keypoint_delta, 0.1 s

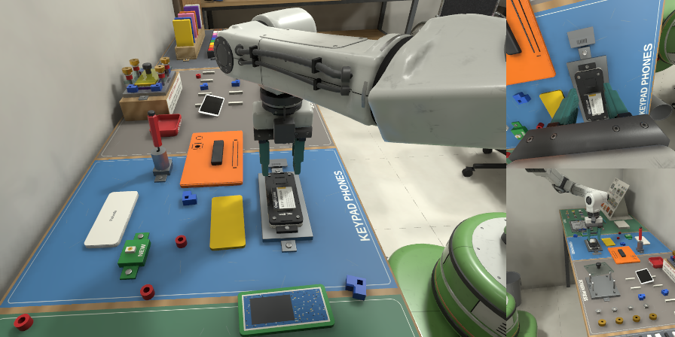R 37 343 454, 0 100 0, 100 0 3, 48. Base. Camera 1208, -3 61 79, 100 4 0

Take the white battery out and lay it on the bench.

R501500464505500499496500498 B500500500
